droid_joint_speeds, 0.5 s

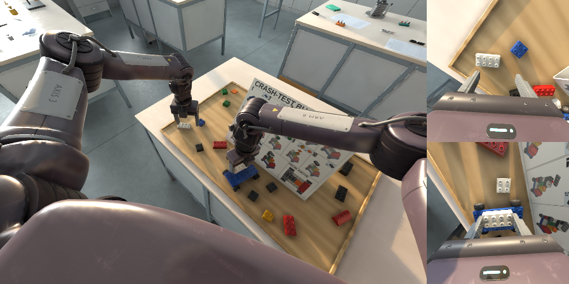R joints 86 3 -109 81 -70 -1 118, 446 40 74, 0 0 -100, 77 -63 0, 63. L joints 95 38 -126 68 -60 15 -43, 571 328 79, 0 0 -100, 24 -97 0, 80. Torso joints 886. Base. Head 21 55. Camera 125 29 685, 53 20 -83, 36 -93 0

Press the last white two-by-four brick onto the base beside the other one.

[0.00, -0.01, -0.01, -0.01, 0.01, 0.00, 0.00, 0.54, -0.09, -0.02, 0.01, -0.31, -0.01, 0.10, -0.24, 0.27, 0.002, 0.000, 0.000, 0.000, 0.00, 0.00]
